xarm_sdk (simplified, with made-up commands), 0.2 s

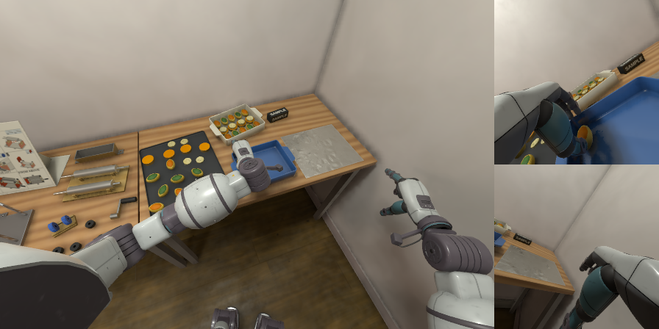R 516 -413 935, 56 -1 -83, 83 -2 56, 86, tips 21 -14 152, 22 130 153, 9 54 93. L 643 120 860, 35 21 -91, -79 -46 -41, 54, tips 21 -21 153, 34 -95 155, 9 -95 154. Base. Head 9 53. Camera 129 11 1518, 59 9 -80, 15 -99 0
right.set_servo_cartesian([515.7, -413.3, 935.4, 146.3, -0.1, 89.0])
right.set_gripper_position(611)
right.move_thumb(21.5, -13.9, 151.8)
right.move_index(21.8, 129.9, 152.7)
right.move_middle(8.6, 54.2, 92.9)
left.set_servo_cartesian([643.4, 120.3, 859.9, -155.6, 0.3, -59.4])
left.set_gripper_position(383)
left.move_thumb(20.8, -20.9, 153.5)
left.move_index(33.9, -94.9, 154.7)
left.move_middle(8.6, -94.8, 154.1)
base.move(0.0, 0.0, 0.0)
head.move(8.9, 53.4)

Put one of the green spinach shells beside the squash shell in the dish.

right.set_servo_cartesian([515.8, -413.4, 935.6, 146.2, -0.1, 89.0])
right.set_gripper_position(613)
right.move_thumb(21.2, -13.5, 151.9)
right.move_index(22.0, 129.5, 152.5)
right.move_middle(8.6, 54.1, 92.8)
left.set_servo_cartesian([653.3, 126.0, 861.2, -153.4, -0.1, -59.5])
left.set_gripper_position(389)
left.move_thumb(20.9, -20.9, 153.5)
left.move_index(33.8, -94.3, 154.7)
left.move_middle(8.6, -94.5, 154.1)
base.move(0.1, -0.1, 0.0)
